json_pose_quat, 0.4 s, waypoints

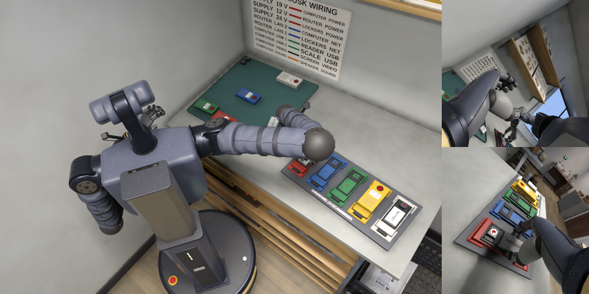R 55 -553 49, -1 0 -100, -88 -48 1, 34, tips 15 22 124, 24 71 126, 6 71 125, -10 42 56, -22 41 51. L 268 -23 281, -52 -77 38, -85 41 -34, 52, tips 15 -14 124, 21 -80 125, 4 -80 125, -12 -81 122, -27 -83 109. Base. Camera -592 -191 1154, 59 -3 -80, -25 -96 -15
{"right": {"position": [0.055, -0.553, 0.049], "rotation": [0.002, 0.859, -0.512, -0.002], "gripper": 0.034, "thumb": [0.015, 0.022, 0.124], "index": [0.024, 0.071, 0.126], "middle": [0.006, 0.071, 0.125], "ring": [-0.010, 0.042, 0.056], "little": [-0.022, 0.041, 0.051]}, "left": {"position": [0.268, -0.023, 0.281], "rotation": [0.648, 0.164, -0.532, 0.520], "gripper": 0.052, "thumb": [0.015, -0.014, 0.124], "index": [0.021, -0.080, 0.125], "middle": [0.004, -0.080, 0.125], "ring": [-0.012, -0.081, 0.122], "little": [-0.027, -0.083, 0.109]}, "base": [0.000, 0.000, 0.000]}

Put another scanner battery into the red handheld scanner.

{"right": {"position": [0.056, -0.553, 0.050], "rotation": [0.000, 0.859, -0.511, -0.002], "gripper": 0.041, "thumb": [0.015, 0.018, 0.125], "index": [0.024, 0.075, 0.126], "middle": [0.007, 0.075, 0.126], "ring": [-0.011, 0.042, 0.056], "little": [-0.021, 0.041, 0.052]}, "left": {"position": [0.268, -0.023, 0.282], "thumb": [0.015, -0.013, 0.124], "ring": [-0.012, -0.080, 0.122], "little": [-0.028, -0.084, 0.110]}}
